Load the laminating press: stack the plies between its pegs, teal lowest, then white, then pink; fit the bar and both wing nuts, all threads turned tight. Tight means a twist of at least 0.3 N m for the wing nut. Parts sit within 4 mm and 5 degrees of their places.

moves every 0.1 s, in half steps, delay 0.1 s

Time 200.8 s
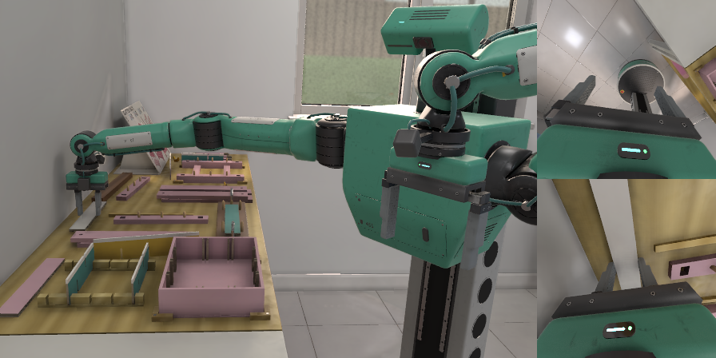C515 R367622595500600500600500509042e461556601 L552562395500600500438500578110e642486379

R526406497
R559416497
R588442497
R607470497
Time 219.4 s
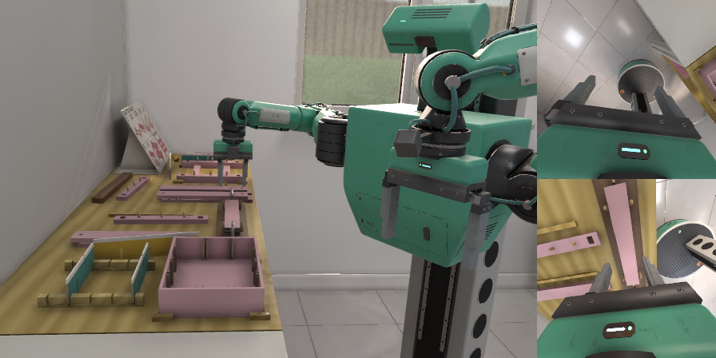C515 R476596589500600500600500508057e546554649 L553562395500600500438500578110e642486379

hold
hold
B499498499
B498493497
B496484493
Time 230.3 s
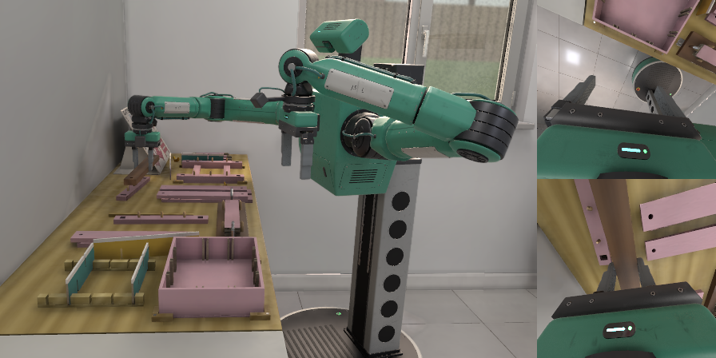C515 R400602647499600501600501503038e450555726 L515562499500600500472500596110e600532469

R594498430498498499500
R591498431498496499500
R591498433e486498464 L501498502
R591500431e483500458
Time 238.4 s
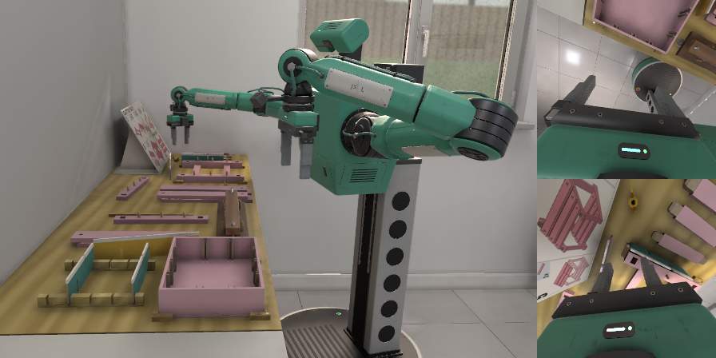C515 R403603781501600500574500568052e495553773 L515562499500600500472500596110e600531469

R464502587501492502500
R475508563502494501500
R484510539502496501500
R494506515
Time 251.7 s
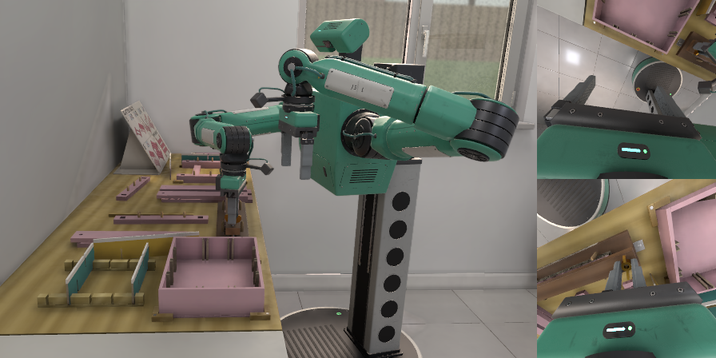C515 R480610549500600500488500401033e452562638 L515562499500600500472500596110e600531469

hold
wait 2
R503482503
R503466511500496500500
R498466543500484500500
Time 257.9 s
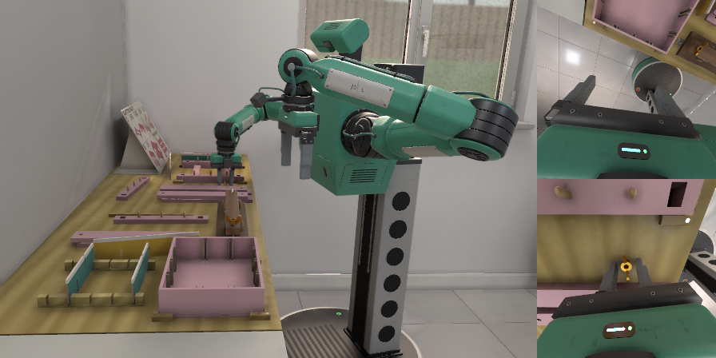C515 R463627689500600500596500527033e498558774 L515562499500600500472500596110e600531469

L502498501500500500460
L502498501500500500460
L502500501500500500460
L504500501500500500467
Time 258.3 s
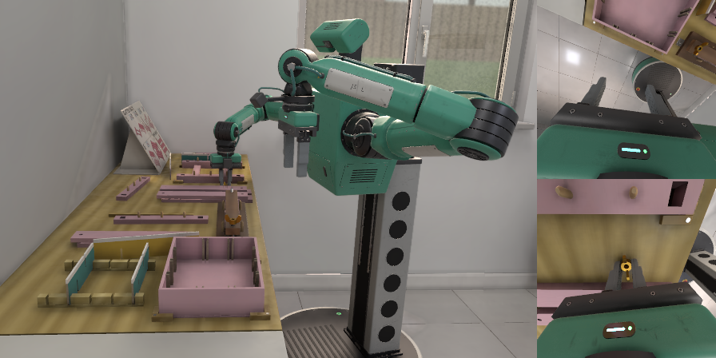C515 R463627689500600500596500527018e498558774 L515562499500600500472500596066e600531469

hold
L502498501
hold
R501488502 L498502506
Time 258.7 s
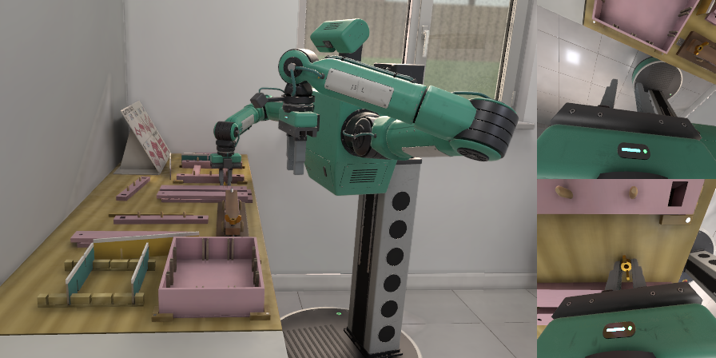C515 R463627689500600500596500527018e498558774 L515562499500600500472500596033e600531469

R502470501 L492508514500502500500
R502444501 L483520530499508502500
R502418499 L469534549499512502500
R506408481500492500500 L458544563500514500500
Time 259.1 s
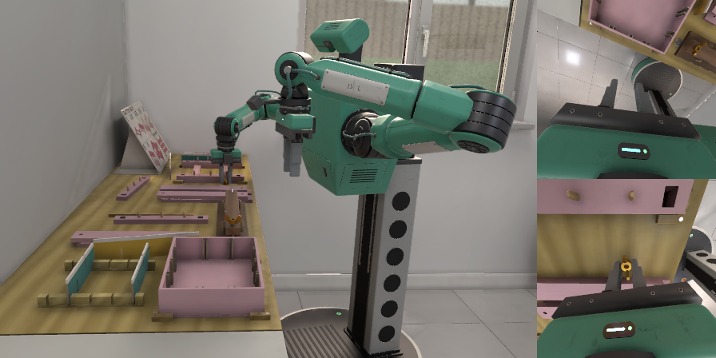C515 R463621689500600500596500527018e499557775 L513564502500600500475500597033e599526470

R510414451500482500500e442494472 L452548571500516500500
R515436423501474498500e408496452 L449552574502518501500
R516460403501466498500e386506426 L449554574501518502500
R520476391498462499500e383510411 L449554574501518502500
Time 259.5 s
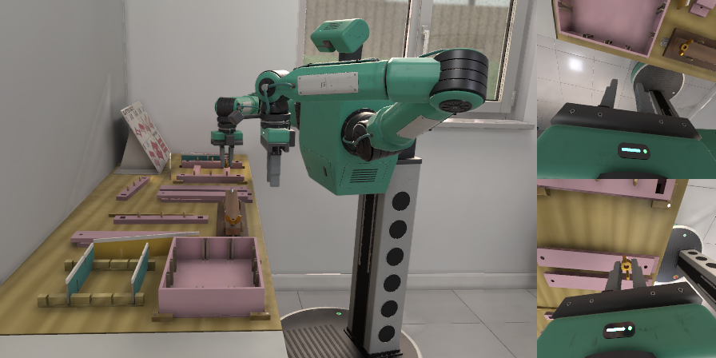C515 R465602677500600500591500540018e482556765 L502577518501600500488500599033e580505476

R521484387498462499500 L449552574501518502500
R520488389498462499500 L451554575501520502500
R520488389498462499500 L451554575502518501500
R522486392500462500500 L451550573502516501500e386508525
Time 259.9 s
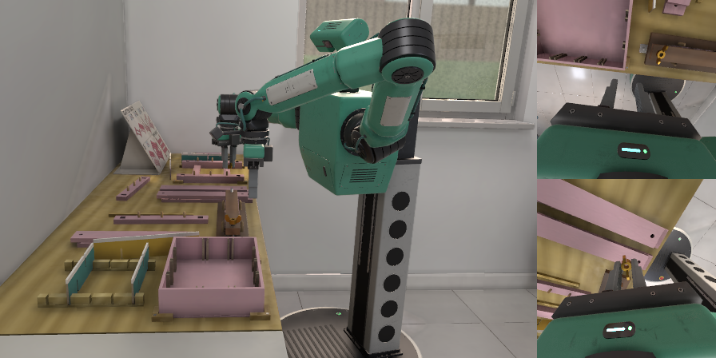C515 R469599652500600500576500565018e458558741 L490589534500600500502500600033e555495484

R521488396500464500500 L455546568503516503500e399528516
R516490411498470499500 L463538554503514503500e419530513
R513490435498478499500 L476526539501510502500e442532506
R509494463498486499500 L487512523e468530495
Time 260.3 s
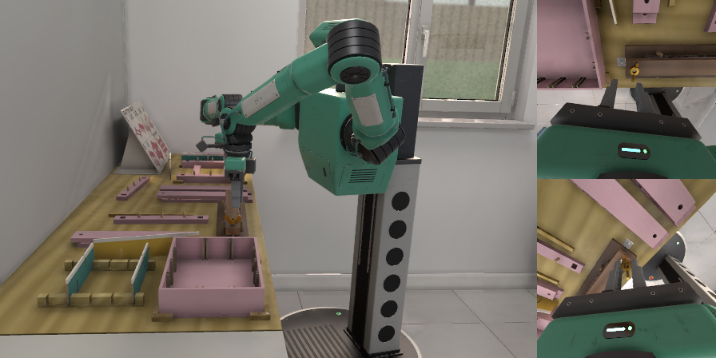C515 R473597633501600501559499581018e448557721 L482597546500600501512499599033e540499487

L497504510
R502498499
hold
hold
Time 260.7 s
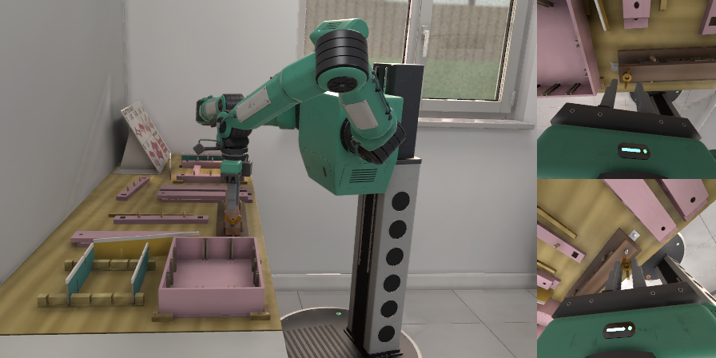C515 R474596628501600500554500584018e445557716 L480599549499600501514499599033e536503486

L500498500
hold
hold
hold
R502510501 L501508502500500500504
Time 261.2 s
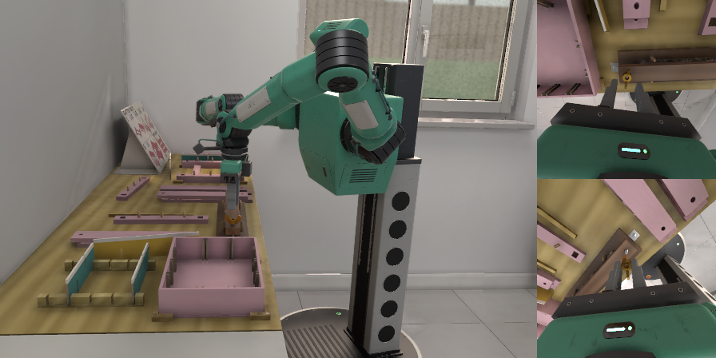C515 R474596628501600500554500584018e445557716 L480599549499600501514499599033e536503486

R502524501499500502500 L501520502
R502542501 L499534502498500499500
R502552501 L499542502
R501544502 L502538501
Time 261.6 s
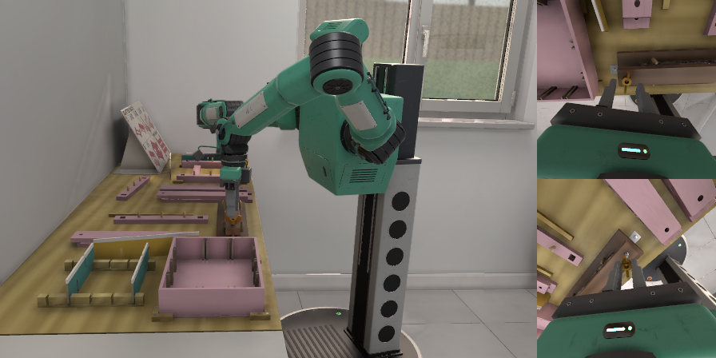C515 R474605628500600500554500584018e446562716 L480606549500600500514500599037e531505487

R503528503 L502526501
R504516501499500502500 L502512501
R502510501
R502508501 L502500501
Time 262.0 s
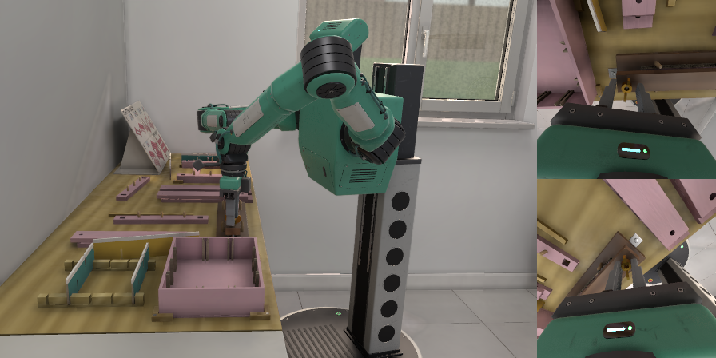C515 R474610628500600499554501584018e447565717 L480610549500600500514500599037e530506488

R502508501
hold
hold
R502504501500546500500e500500500
R500504500500592500500
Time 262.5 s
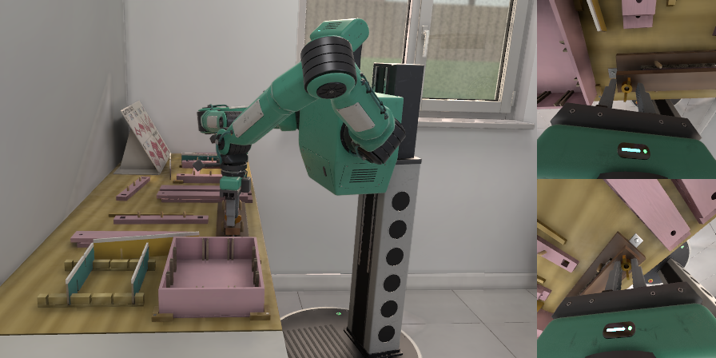C515 R474610628499600500558501582018e447565717 L480610549500600500514500599037e529506488

R500504500500610500500
R500504500500612500500
R501504502500612500500
R501504502500612500500e501506502
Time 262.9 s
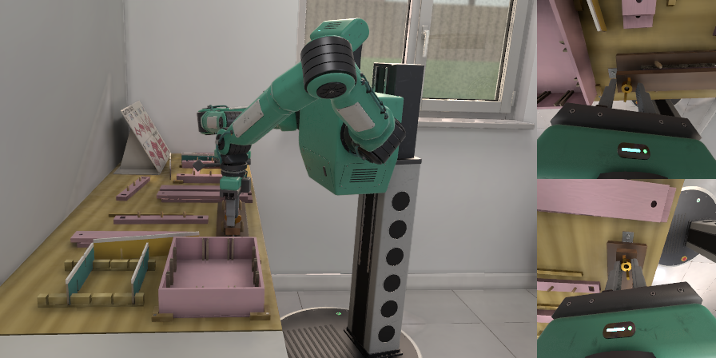C515 R474610628500600500599500515018e447567716 L480610549500600501514500599037e529506488

R501502502500614500500
R501502502499612502500
R501502502499612502500
R501502502500612500500
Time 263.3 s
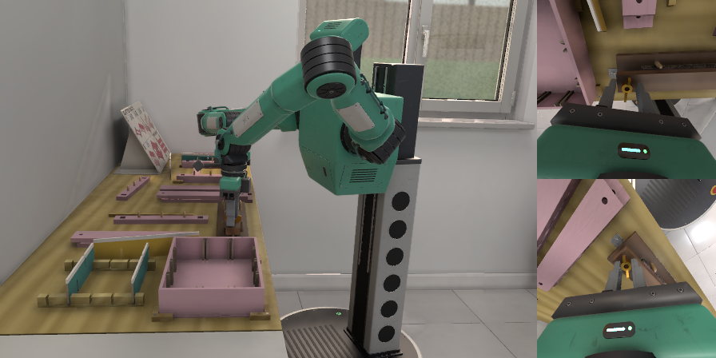C515 R473610628499600500578500437018e447568716 L480610549500600501514500599037e529506488

R501502502500612500500
R501502502500604500500
R502502501500566500500
R502500501500526500500
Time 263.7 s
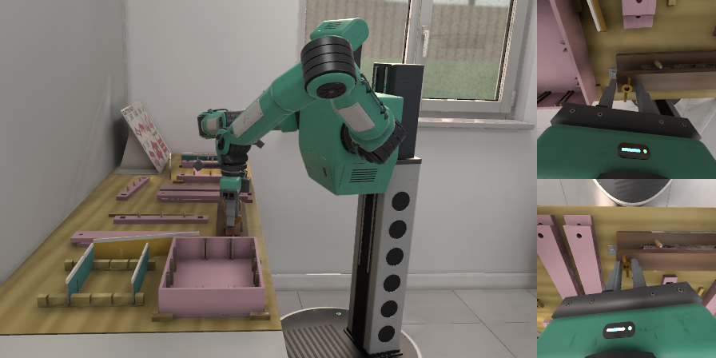C515 R473610628500600500512500401018e447570716 L480610549500600501514500599037e529506488

hold
hold
R502502501500500500535 L502498501500498500516
hold
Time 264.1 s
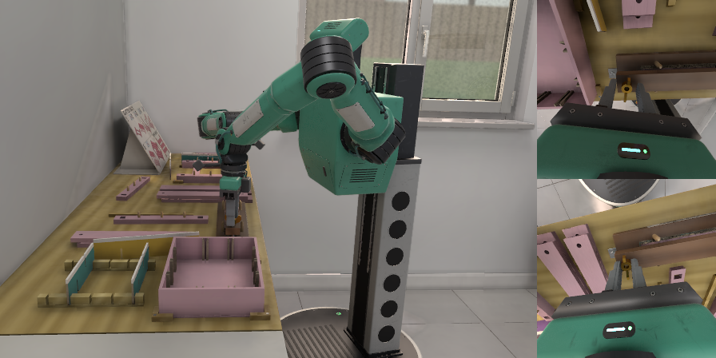C515 R473610628500600500507500400018e447571716 L480610549500600500514500599037e529506488

hold
hold
R499496504 L499498504
R481490513 L485492516
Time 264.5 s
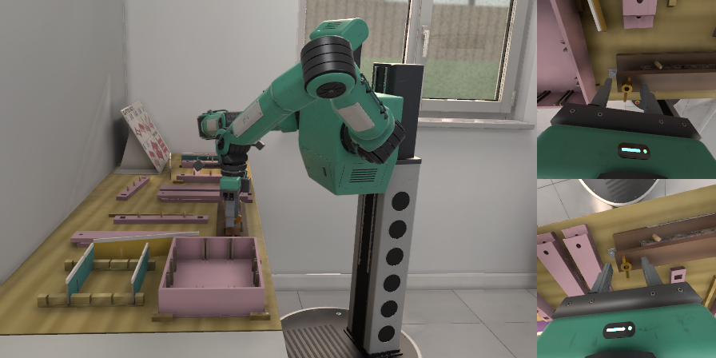C515 R473611628500600500507500400053e447571716 L480610549500600501513499599053e529506488

R465486525499498502500e511484541 L471488533
R463490541500484500500e519482556 L473490548500498500500e457506527
R471496550500470500500e525486562 L488496555500496500500e458516521
R495498544500462500500 L513498548500494500500e473512513
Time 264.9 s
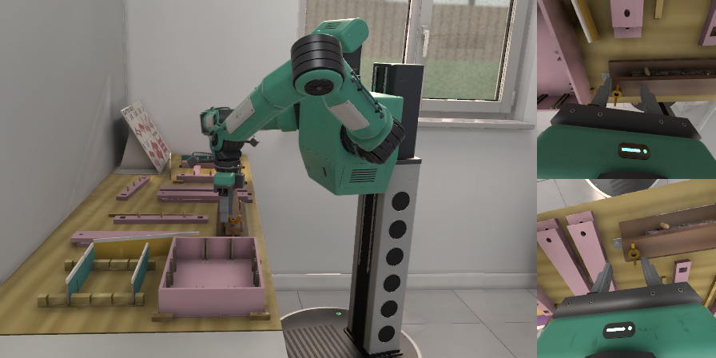C515 R466609634500600500515500401053e451567727 L475609557500600500512500599053e521506493

R521498535500460500500 L535498536499494502500e491506503
R539498524500460500500 L549498519501494502500
R545500509500460500500 L552500499502494501500
R539500482500460500500 L545500476501494498500
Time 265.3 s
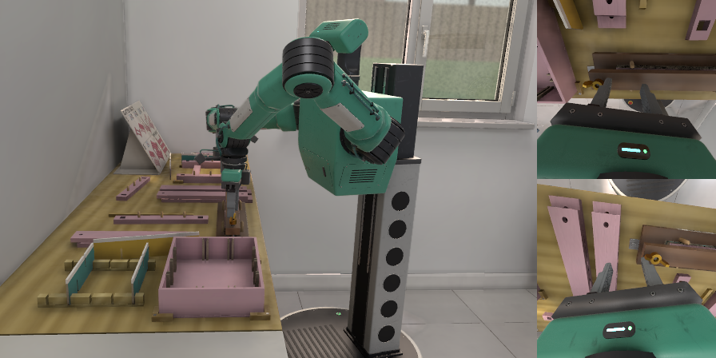C515 R471609641500600500543500410053e453567732 L482608563499600500508500600053e523506492

R526500456500462500500 L528500456501494498500
R500500444502462501500 L501500448500494500500
R477498445500460500500 L479502452500494500500
R457498454500460500500 L459500471500494500500
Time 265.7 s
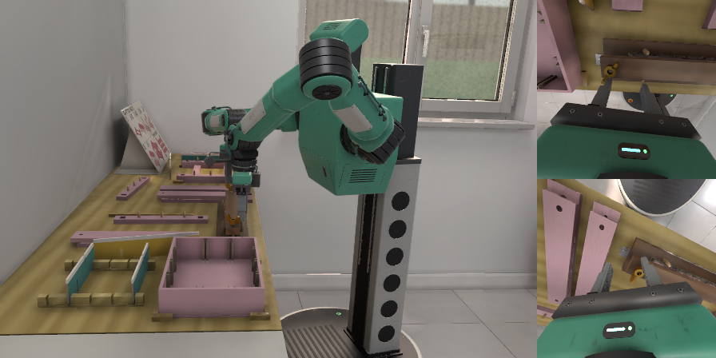C515 R473609633499600500568501427053e448568720 L485609555499600501504499600053e530508486

R446500465500462500500 L450500493498494499500
R444500492498462499500 L449498518498494499500e455506524
R453498519498462501500 L460498536500494500500e454502528
R477498537499462502500 L486498548499494502500e460498530
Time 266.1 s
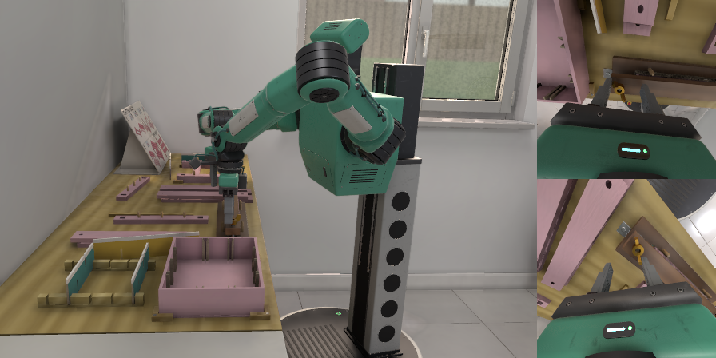C515 R462609627500600500587500450053e448567720 L475609554500600501499499600053e523508491

R504498543499462502500 L510498551499494502500e469506520
R525498537500462500500 L532498539500494500500e486508504
R538500526500460500500 L547498516500494500500
R546500499500460500500 L552500495502494501500
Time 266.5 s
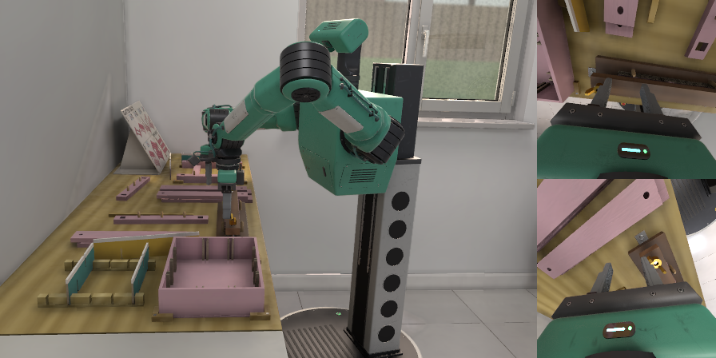C515 R462609634500600500596500473053e451566726 L476609562500600500495500600053e519509493

R548498473500462500500 L550500479502494501500
R534498450502460501500e472498433 L531500459500494500500
R514500439502460501500 L505500447500494500500
R491500439500462500500 L478500456501494498500
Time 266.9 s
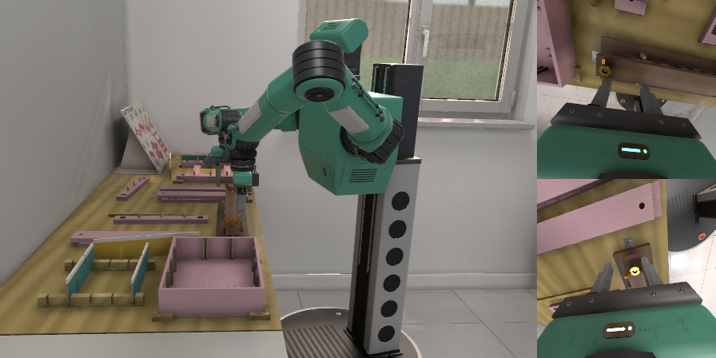C515 R471609630499600500600501503053e448567720 L485609559499600501491499600052e526508488

R476498447498462499500 L458498473499492498500
R460498472498462499500 L446498492498494499500
R455500497500462500500 L445498509499494502500
R463500520500462500500 L461500532499494502500e457504527
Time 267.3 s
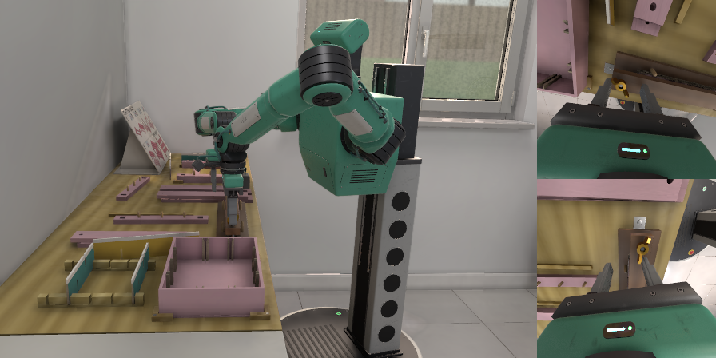C515 R465610620500600500593500536053e445566711 L476609552500600501486499599053e525510488

R479498535500462500500 L483500549500494500500
R504498543499462502500 L510498549500494500500
R528498540499462502500 L534498539499494502500e488494511
R546498520500460500500 L549498523499494502500e503498497
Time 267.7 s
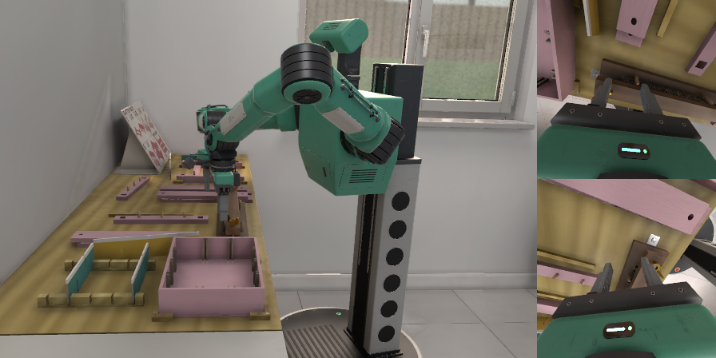C515 R462610626499600500580501561053e447565719 L474610561500600500481500598053e519509493

R554500500500462500500 L555498506500494500500
R540500493500478500500 L546498480500494500500
L529500459502494501500
L502500451501494498500
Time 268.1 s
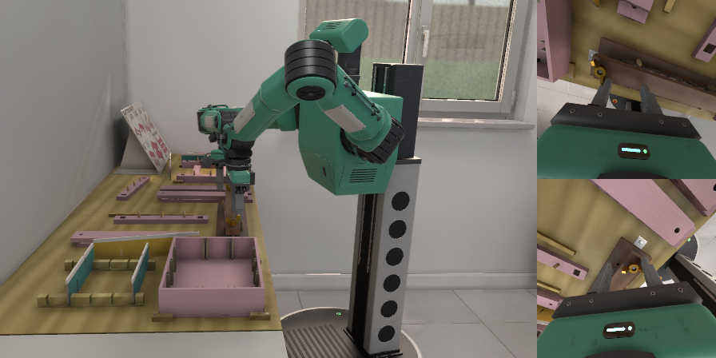C515 R470610627499600499565501576053e447566717 L483609560499600500477500597053e526508489

L482500455501494498500
L481500471
L493500488
R502498501
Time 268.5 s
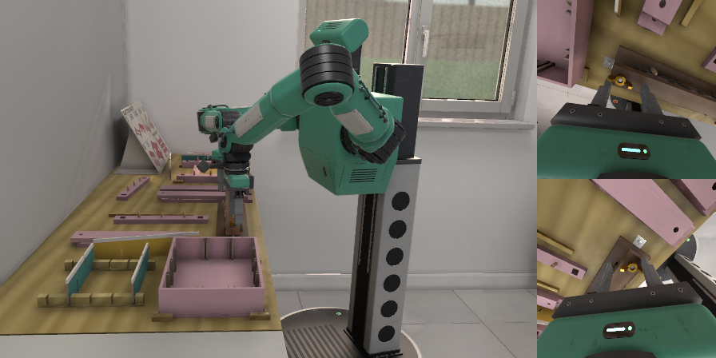C515 R471610627500600500565501576053e447566717 L481610553500600501474499596053e529510486

R502498501500500500500
hold
hold
L499498502
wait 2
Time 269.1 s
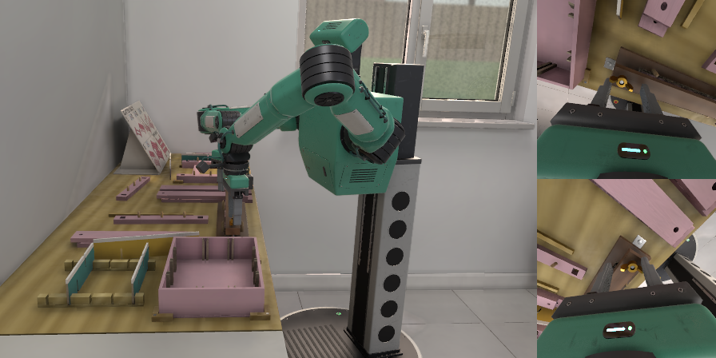C515 R471610627500600500565500576053e447566717 L481610552500600501474499596053e529510486

R517498484 L484498497500514500500
R530498469 L467498499500526500500
R521500456 L462498509500532500500
R498500451 L469498526499532502500
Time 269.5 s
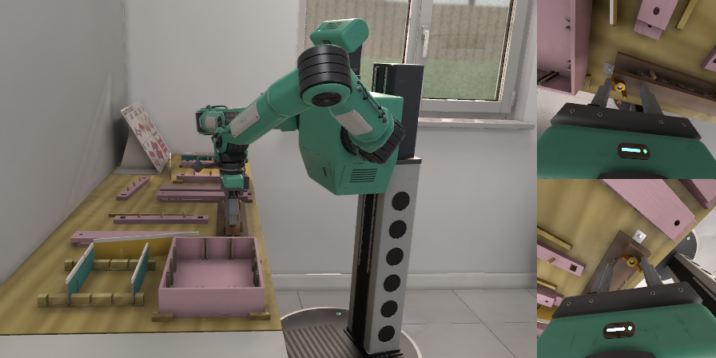C515 R474610623500600500565500576053e444566709 L476610552500600501486499599053e525510488

R474498461 L487498544499532502500e462506524
R459498477 L509498553500530500500
R455498503 L536500542500530500500
R461498526 L553500524500530500500
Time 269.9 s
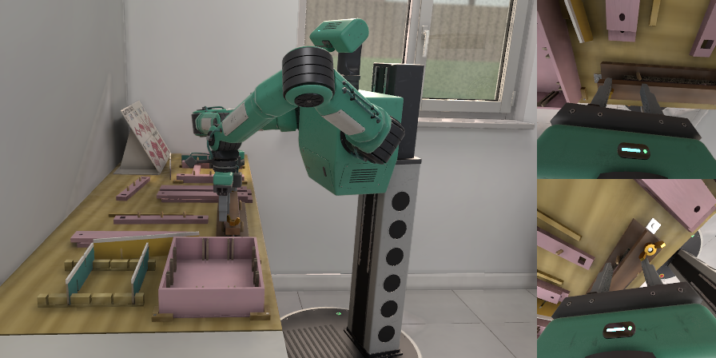C515 R468610616500600500565500576053e444566706 L475610561500600500509500600053e519510492

R471498541 L562498504502530501500
R484498547 L558498486502532501500
R509500547 L548498466500530500500e547514462
R532500539 L531500453498530499500e550520459
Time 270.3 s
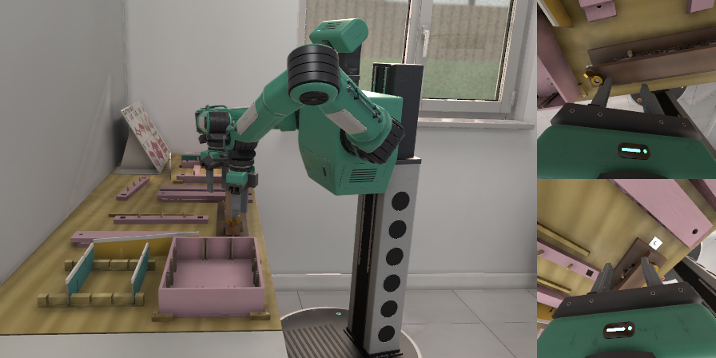C515 R462610624500600499565501576053e447566717 L487610561499600501533499594053e527511487

R547500516e501494502 L507500448500530500500
R550498492e492496472 L483500451500530500500
R544498471 L467500471498530499500
R535500460 L459498496498530499500
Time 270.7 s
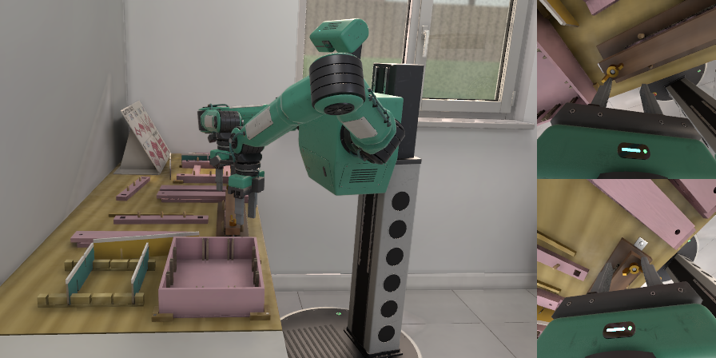C515 R470610627499600499565501576053e447565717 L488610552499600501551499586053e534514481

R511500455 L461498520500530500500
R486500456 L470498531500532500500
R465498471 L491498539499532502500
R453498490 L508498536499528502500
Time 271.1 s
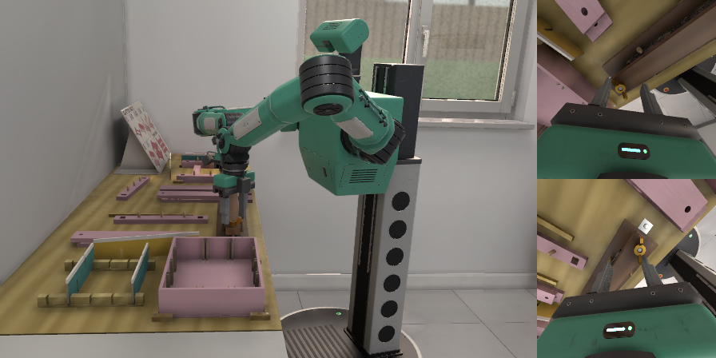C515 R472610617500600500565500576053e443566705 L479610555500600501572499570053e526513486

R455498512 L509504492500518500500
R462498528 L497508447e536526465
R479498542 L496508451e529524471
R492500548 L499504481
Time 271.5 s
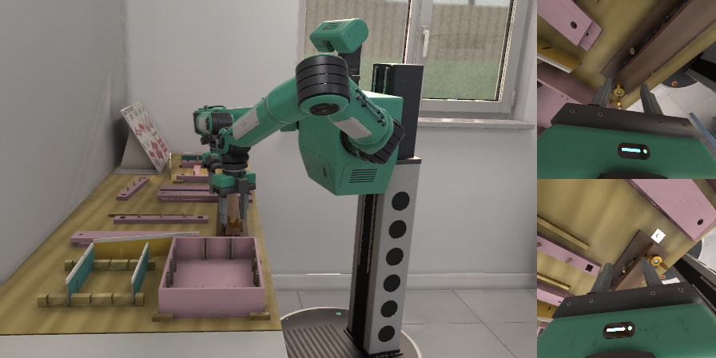C515 R464610619500600500565500576053e445565710 L480611552500600501579500561053e529515483

R489500538 L502498501
R484498525
R513498527 L502498501
R547500533
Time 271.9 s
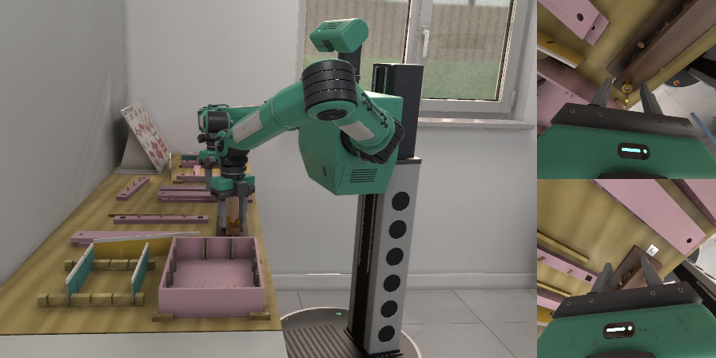C515 R461610627500600500565501576053e448565720 L480611550500600501579500561053e530516482

R565504513
R564508488
R541508483
hold
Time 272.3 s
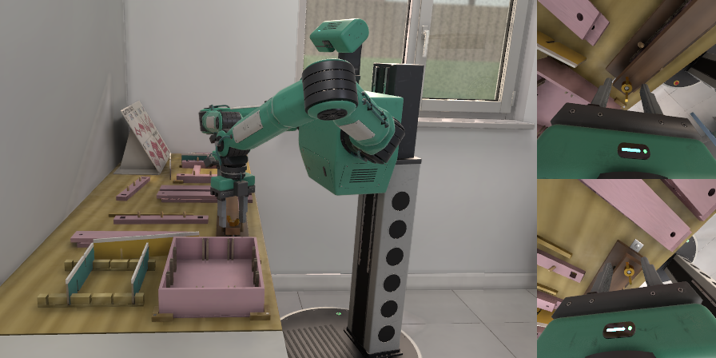C515 R472611629499600499565501576053e447566719 L480611550500600501579500561053e530516482

hold
hold
R502498501
R502498499500498500460 L502498501500500500460
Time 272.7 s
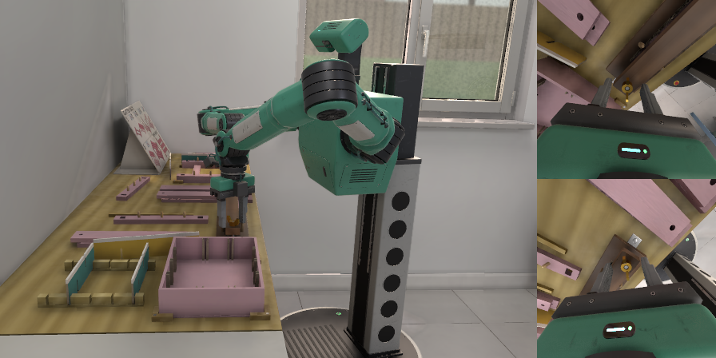C515 R473612628500600500565501576053e447567717 L480611550500600501579500561053e530516482

R502498501500498500460 L502498501500500500460
R502498501500500500470 L502498501500500500468
L500498500
hold
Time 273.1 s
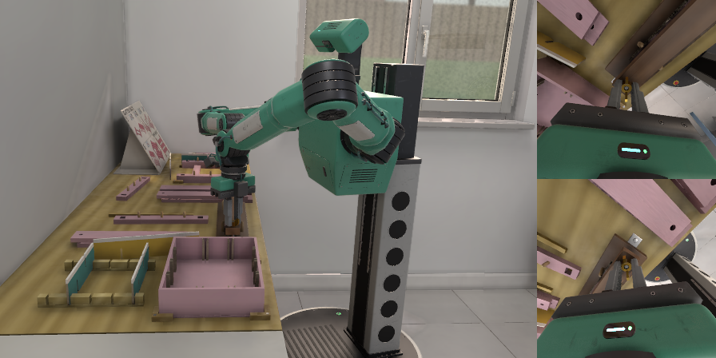C515 R474612628500600500564500576018e447567717 L480611550500600501579499561017e530516482

hold
R502498501500508500500 L498498499499508502500
R502498501500546500500 L498498499499546502500
R502498501500588500500 L498498499499588502500
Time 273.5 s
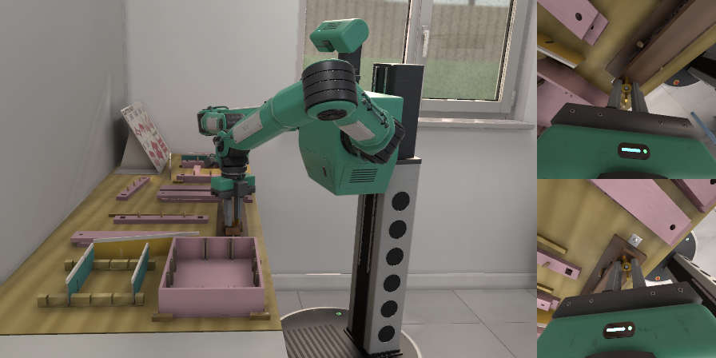C515 R474612628500600500566500575018e447567717 L480611550500600501580499560017e530516482

R502500501500606500500e500502500 L498498499502606501500e499494502
R502500501500610500500 L498498499502610501500
R502500501500612500500 L498498499499612502500
R502500501500604500500 L498498499499606502500
